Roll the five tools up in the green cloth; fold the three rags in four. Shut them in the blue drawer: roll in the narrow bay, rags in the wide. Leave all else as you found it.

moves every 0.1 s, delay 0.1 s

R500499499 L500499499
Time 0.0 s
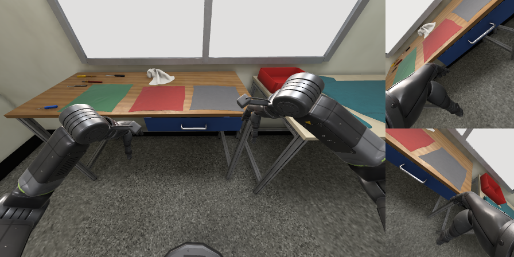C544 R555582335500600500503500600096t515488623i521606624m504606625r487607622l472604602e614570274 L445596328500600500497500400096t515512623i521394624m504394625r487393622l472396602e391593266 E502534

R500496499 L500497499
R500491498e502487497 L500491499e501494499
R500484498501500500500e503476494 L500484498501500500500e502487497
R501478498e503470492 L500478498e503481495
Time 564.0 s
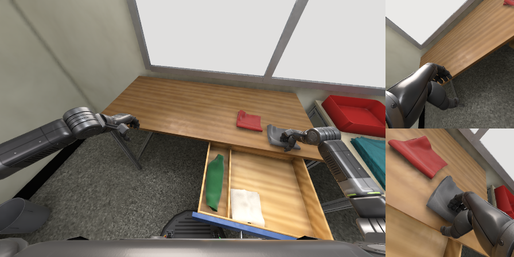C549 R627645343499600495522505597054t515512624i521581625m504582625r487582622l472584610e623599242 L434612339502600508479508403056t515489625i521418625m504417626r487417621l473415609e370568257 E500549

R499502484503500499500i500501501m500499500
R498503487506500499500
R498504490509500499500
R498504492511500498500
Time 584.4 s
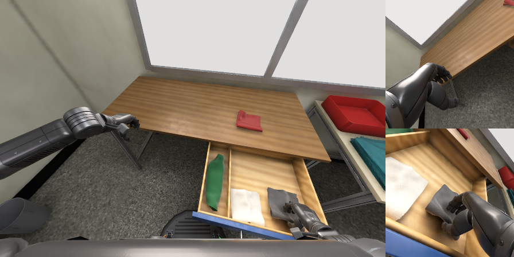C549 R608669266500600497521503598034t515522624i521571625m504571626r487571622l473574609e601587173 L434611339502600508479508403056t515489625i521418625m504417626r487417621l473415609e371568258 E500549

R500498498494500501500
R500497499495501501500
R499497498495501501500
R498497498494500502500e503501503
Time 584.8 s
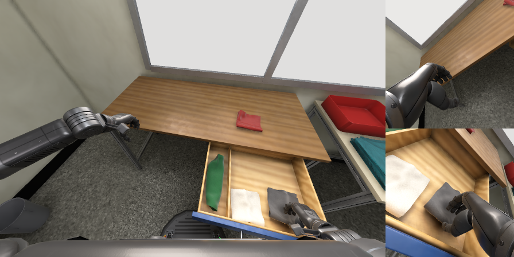C549 R608668265498599488522512597034t515522624i521571625m504571626r487571622l473574609e605586175 L434611339502600508479508403056t515489625i521418625m504417626r487417621l473415609e371568258 E500549

R499497497494500502500
R499497496494500501500e500502501
R499497496494500501500e498504501
R499497496494500501500e498504501
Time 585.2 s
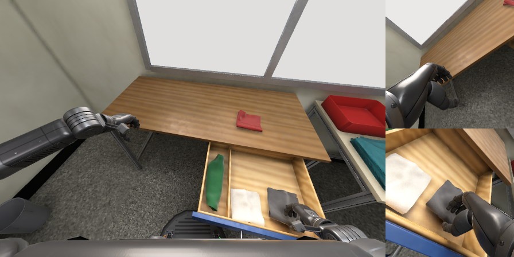C549 R607667262496598479522521595034t515522624i521571625m504571626r487571622l473574609e605587176 L434611339502600508479508403056t515489625i521418625m504417626r487417621l473415609e371568258 E500549

R499497496494500501500e499504502
R499497497495500501500e499503501
R499498499497499501500
hold
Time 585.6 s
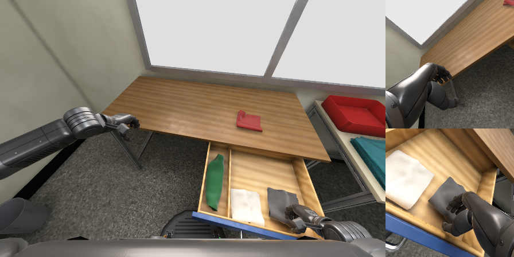C549 R606666260494596472521528594034t515522624i521571625m504571626r487571622l473574609e605588177 L434612339502600508479508403056t515489625i521418625m504417626r487417621l473415609e371568258 E500549

hold
R501496500e495502497
R501492500e492504495
R502488500e489505494
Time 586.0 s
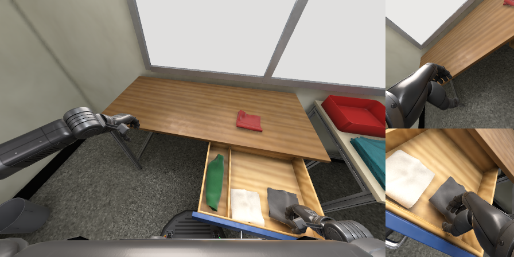C549 R606665260494596471521529593034t515522624i521571625m504571626r487571622l473574609e605589177 L434612339502600508479508403056t515489625i521418625m504417626r487417621l473415609e370568258 E500549

R502486500501501500500e487506494
R502484500e486506494
R503485500e486508496
R503487501e488508497
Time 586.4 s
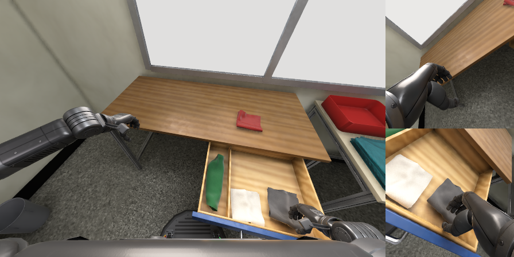C549 R607659260494596473521528594034t515522624i521571625m504571626r487571622l473574609e599591174 L434611339502600508479508403056t515489625i521418625m504417626r487417621l473415609e371568258 E500549

R502491501500500500500e492505498
R501495500e496502499
hold
hold
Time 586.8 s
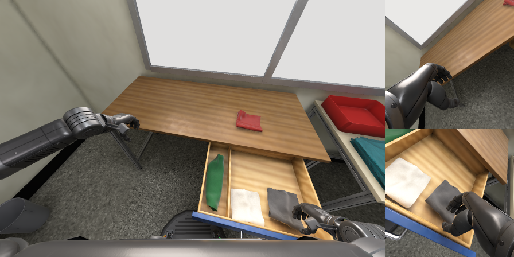C549 R608655260494596473521528594034t515522624i521571625m504571626r487571622l473574609e596593174 L434612339502600508479508403056t515489625i521418625m504417626r487417621l473415609e371568258 E500549

hold
R501501500499500501500t500506500i500495500m500494500r500494500l500495500e499503502
R503503500497501501500t500511500i500489500m500488500r500489500l500489500e497508504
R505505499495501501500t500512500i500488500m500487500r500488500l500489500e498510506
R506506498494501501500t500507500i500495500m500494500r500494500l500495500e501508508
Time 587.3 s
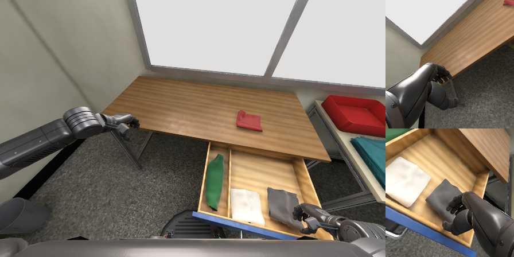C549 R609656259493595470522530593019t515529624i521564625m504563626r487564622l473566609e595596175 L434611339502600508479509403056t515489625i521418625m504417626r487417621l473415609e371568258 E500549

R506507497493501502500t500504500i500495500m500497500r500496500l500496500e506505508
R506507497493501502500t500501499i500498499m500498499l500497500
R506507498493501502500t501507497i500495498m500496498
R506507498494501501500t500501500i500499500m500499500
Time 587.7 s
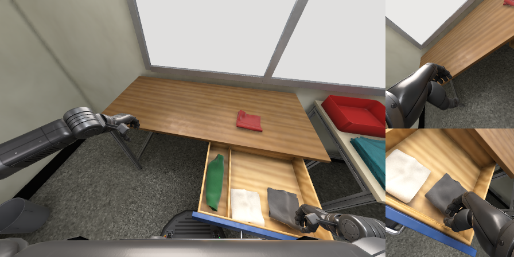C549 R611659257490592461522540589007t515535624i521558625m504557625r487558622l473561609e599598179 L434612339502600508479508403056t515489625i521418625m504417626r487417621l473415609e371568258 E500549

R504507498496501501500t500507498i500497499m500498499
R503508499497500500500t501512496i499494498m500497499
R501509500t502516494i499491497m500496498
R500509501t501510496i499495498
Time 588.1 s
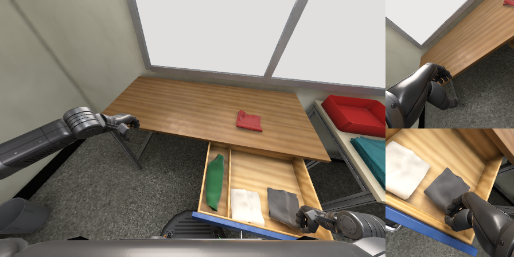C549 R613663256489589456522545586000t516544621i521554624m504554624r487558622l473560609e600598181 L434611339502600508479509403056t515489625i521418625m504417626r487417621l473415609e371568258 E500549

R499509501t500492503i500504501m500503501
R500509501t500491504i500503502m500504502
R500508501t500492503
R500505501
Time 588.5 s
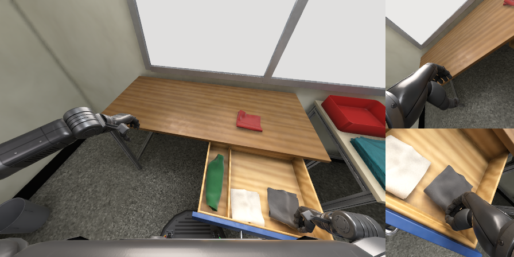C549 R613666256489589456522546586001t515540623i521557625m504556624r487558622l473560609e599599181 L434611339502600508479508403056t515489625i521418625m504417626r487417621l473415609e371568258 E500549

hold
hold
R500500501
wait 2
R501500503
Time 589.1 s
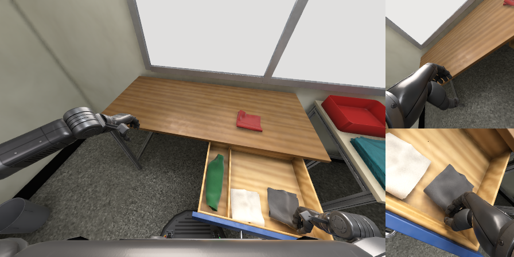C549 R613668256489589456522545586006t515537624i521558626m504557625r487558622l473560609e599600182 L434611339502600508479508403056t515489625i521418625m504417626r487417621l473415609e371568258 E500549

R502500506
R502499507500501501500
R502499507
R502499507
